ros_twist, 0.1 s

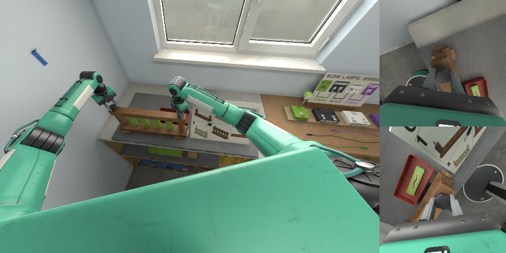R 611 -67 1019, 0 0 -100, -93 -37 0, 35. L 764 340 1017, 0 0 -100, 63 -77 0, 35. Base. Camera 125 -15 1624, 53 -12 -84, -22 -97 0

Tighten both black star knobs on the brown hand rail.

right_twist: {linear: {x: 0.000, y: 0.000, z: 0.000}, angular: {x: 0.00, y: -0.01, z: -1.06}}
right_gripper: {position: 0.026}
left_twist: {linear: {x: 0.000, y: 0.000, z: 0.000}, angular: {x: 0.00, y: 0.00, z: -1.02}}
left_gripper: {position: 0.026}
cmd_vel: {linear: {x: 0.000, y: 0.000}, angular: {z: 0.00}}
